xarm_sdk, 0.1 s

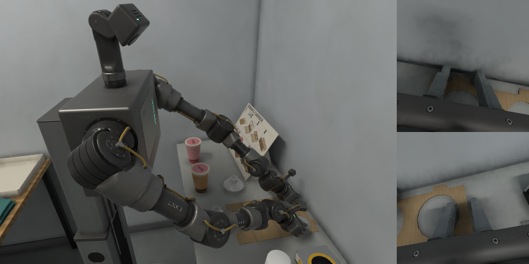R 701 -16 21, 75 11 -65, 14 -99 0, 27. L 739 155 18, 76 11 -64, 14 -99 0, 42. Base. Camera 290 -719 863, -1 88 -47, 100 -1 -4
right.set_servo_cartesian([701.1, -15.9, 21.0, -179.9, -49.6, 7.9])
right.set_gripper_position(208)
left.set_servo_cartesian([738.9, 155.0, 17.5, 179.9, -50.1, 8.2])
left.set_gripper_position(325)
base.move(0.0, 0.0, 0.0)

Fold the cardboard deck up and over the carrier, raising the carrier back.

right.set_servo_cartesian([702.6, -15.5, 15.3, -179.9, -49.7, 7.9])
left.set_servo_cartesian([739.4, 153.3, 17.0, 179.9, -50.2, 8.1])
